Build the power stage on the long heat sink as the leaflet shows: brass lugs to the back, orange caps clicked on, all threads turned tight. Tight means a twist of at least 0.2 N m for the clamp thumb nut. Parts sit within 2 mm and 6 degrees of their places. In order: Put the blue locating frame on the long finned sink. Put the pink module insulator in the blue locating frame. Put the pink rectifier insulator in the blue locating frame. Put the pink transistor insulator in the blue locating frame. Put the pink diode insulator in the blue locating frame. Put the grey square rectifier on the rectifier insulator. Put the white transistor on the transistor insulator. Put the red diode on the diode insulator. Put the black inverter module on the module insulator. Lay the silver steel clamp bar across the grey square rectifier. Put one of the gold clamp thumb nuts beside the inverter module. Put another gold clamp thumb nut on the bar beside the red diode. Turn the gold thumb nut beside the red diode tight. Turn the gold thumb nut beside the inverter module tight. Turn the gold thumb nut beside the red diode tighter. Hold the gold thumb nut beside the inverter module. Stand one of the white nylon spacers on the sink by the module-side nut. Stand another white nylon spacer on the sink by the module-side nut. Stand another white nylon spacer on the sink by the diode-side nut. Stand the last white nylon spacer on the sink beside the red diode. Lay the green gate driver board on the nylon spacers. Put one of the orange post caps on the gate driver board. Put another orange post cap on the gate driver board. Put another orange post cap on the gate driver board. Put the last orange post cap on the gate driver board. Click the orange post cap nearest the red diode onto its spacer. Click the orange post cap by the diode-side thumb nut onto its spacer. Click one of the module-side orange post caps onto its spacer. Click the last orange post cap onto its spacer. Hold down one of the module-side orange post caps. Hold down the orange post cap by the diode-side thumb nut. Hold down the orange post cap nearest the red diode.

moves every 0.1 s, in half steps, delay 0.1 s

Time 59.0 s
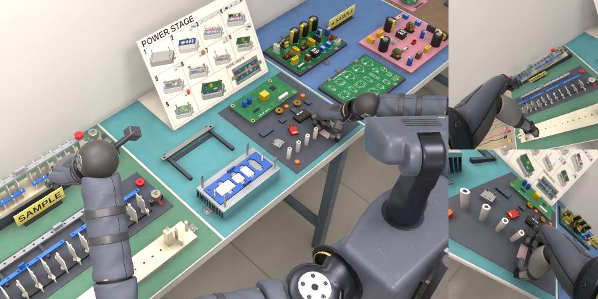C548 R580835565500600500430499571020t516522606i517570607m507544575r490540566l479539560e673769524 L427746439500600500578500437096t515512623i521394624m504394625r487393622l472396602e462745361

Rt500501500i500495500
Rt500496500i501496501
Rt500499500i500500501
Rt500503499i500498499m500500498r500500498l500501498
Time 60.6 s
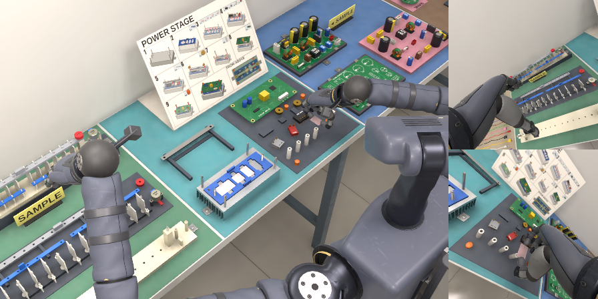C548 R568811555505600504430501571017t517524607i517568608m507544565r490541558l479540552e665770529 L427746439500600500578500437096t515512623i521394624m504394625r487393622l472396602e462745361

R418496440504500491500
R417500438504502491500
R417500438504502493500
R417502438504500493500
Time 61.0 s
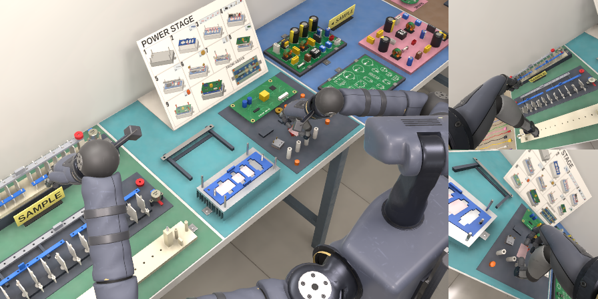C548 R548810541512599507431504572018t517524607i517568608m507545565r490542557l478541552e637778536 L427746439500600500578500437096t515512623i521394624m504394625r487393622l472396602e462745361

R418500440504500493500
R420502439504500493500e388508494
R424508442502500493500e396504488
R432518448503500495500e411508482
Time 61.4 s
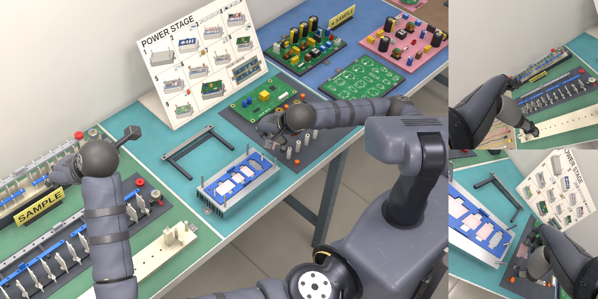C548 R531811528518598510431505572018t517524607i517569608m507545565r490542557l478541552e613781535 L427746439500600500578500437096t515512623i521394624m504394625r487393622l472396602e462745361

R454534464
R475542481
R492540494500500500500
R500530498
